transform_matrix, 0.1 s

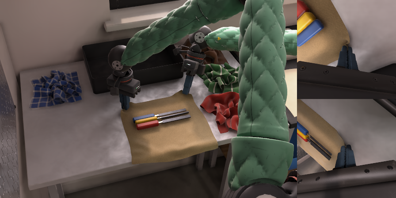R 727 279 23, -42 28 -87, 72 -48 -50, 2. L 675 512 13, -2 -2 -100, 57 82 -3, 2. Camera -356 519 943, 75 -7 -66, -9 -100 0
right matrix: 0.550 0.724 -0.417 0.727 0.835 -0.476 0.275 0.279 0.001 -0.499 -0.866 0.023; gripper: 0.002
left matrix: -0.823 0.568 -0.016 0.675 0.569 0.822 -0.024 0.512 0.000 -0.029 -1.000 0.013; gripper: 0.002

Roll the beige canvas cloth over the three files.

right matrix: 0.512 0.769 -0.384 0.725 0.858 -0.442 0.261 0.278 0.031 -0.463 -0.886 0.028; gripper: 0.001
left matrix: -0.802 0.596 -0.030 0.674 0.597 0.801 -0.049 0.513 -0.005 -0.058 -0.998 0.018; gripper: 0.001
